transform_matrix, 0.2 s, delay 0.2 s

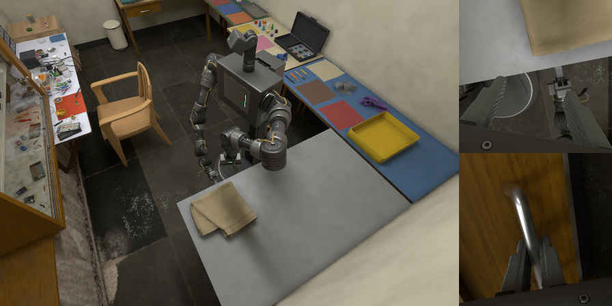R 437 182 651, 18 91 -37, -7 -37 -93, 12. L 394 250 963, 0 0 -100, 80 -60 0, 66. Base. Camera 815 719 2038, -37 -42 -83, -76 65 1
right matrix: 0.980 -0.074 0.183 0.437 -0.198 -0.367 0.909 0.182 0.000 -0.927 -0.375 0.651; gripper: 0.012
left matrix: 0.598 0.802 -0.004 0.394 0.802 -0.598 -0.002 0.250 -0.004 -0.002 -1.000 0.963; gripper: 0.066
base: 0.000 0.000 0.000

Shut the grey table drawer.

right matrix: 0.980 -0.076 0.185 0.437 -0.201 -0.366 0.909 0.197 -0.002 -0.927 -0.374 0.651; gripper: 0.000
left matrix: 0.598 0.801 -0.005 0.394 0.801 -0.598 -0.004 0.252 -0.006 -0.001 -1.000 0.962
